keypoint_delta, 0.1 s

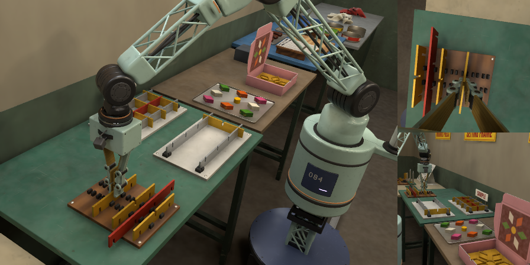R -160 758 877, 1 100 0, -86 0 52, 5. Base. Camera 1635, 6 52 85, 99 -12 0

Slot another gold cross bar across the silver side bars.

R500492500496500503504500497 B500500500
